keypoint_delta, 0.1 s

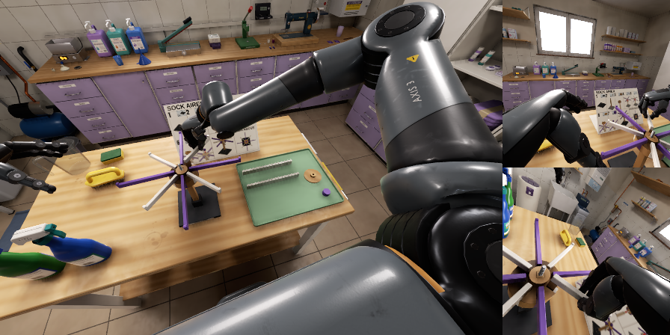R -187 437 443, -2 100 -2, -88 -1 48, 5, tips 17 36 123, 24 57 125, 6 58 124, -14 43 57. L -480 337 269, 63 72 30, 27 16 -95, 96, tips 17 13 122, 29 -106 123, 6 -107 125, -18 -107 121. Base. Head -20 52. Camera 715, 0 78 62, 100 0 0

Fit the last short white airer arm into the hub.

R499503500497500502507501497t501513495i499491497m500495498r500500500 L500500500 B500500500
